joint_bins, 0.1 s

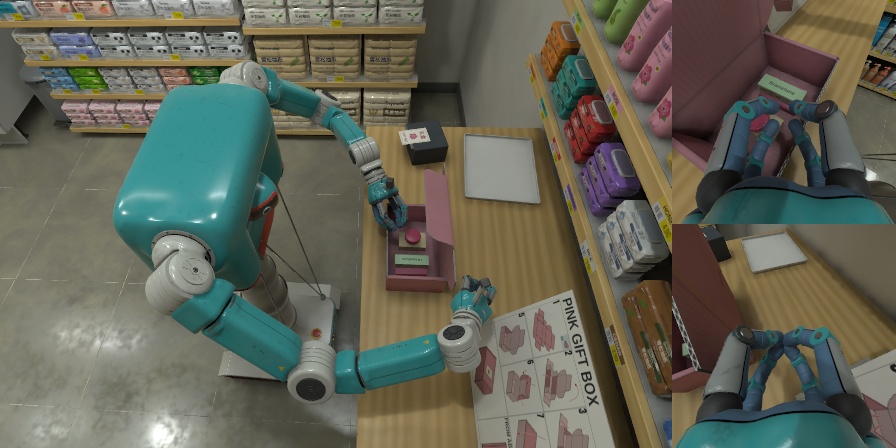R joints 46 26 -12 67 -96 68 -100, 629 -150 1008, 34 82 -46, 52 -57 -64, 2, tips 0 -9 118, 7 0 117, 0 7 118, -7 0 117. L joints 31 37 -44 118 -135 48 -39, 443 37 959, 45 -74 -51, -42 -67 61, 20, tips 0 17 124, 17 0 123, 0 -17 123, -16 0 123. Torso joints 493. Base. Camera 381 -563 1891, -9 54 -84, 99 9 -5

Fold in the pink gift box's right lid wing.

119 130 131 142 130 133 129 5 128 127 129 130 128 129 128 130 129 126 128 129 128 128 128 127 129 127 127 42 128 128 128 128 128 128 128 128 128 128 128 128 128 128 128 128
